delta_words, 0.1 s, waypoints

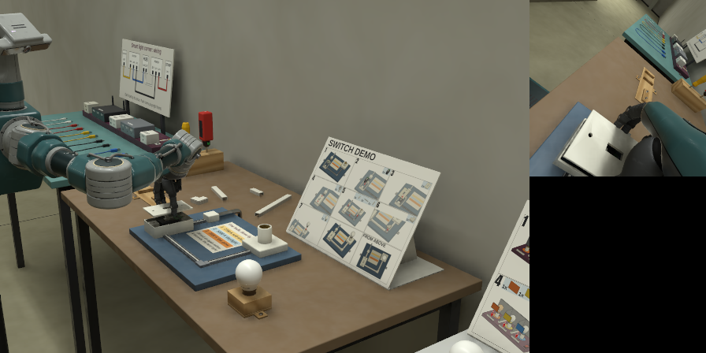R -280 615 1646, 0 100 0, -55 0 84, 68, tips 15 4 125, 24 87 125, 6 87 125, -10 42 56, -22 42 51. Base. Camera 688, 0 31 95, 100 1 0

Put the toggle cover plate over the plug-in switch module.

R down 12 away 1 cw 1 close 14t501529498i499486499m500485498r500500500l501499501 B500500500
